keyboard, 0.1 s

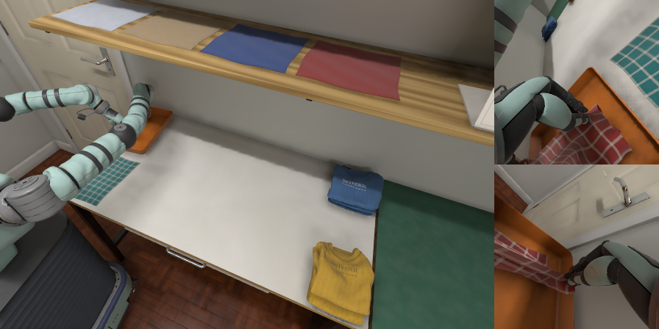R -472 763 1063, 9 95 30, -70 -15 70, 0, tips 11 37 105, 18 39 104, 2 41 106. L -522 763 877, 3 100 9, -98 2 18, 0, tips 12 -31 105, 18 -42 105, 3 -41 106. Base. Camera 1641, 4 74 67, 100 -5 0

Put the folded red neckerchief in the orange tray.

R> d4 f4 s1 L> d4 f4
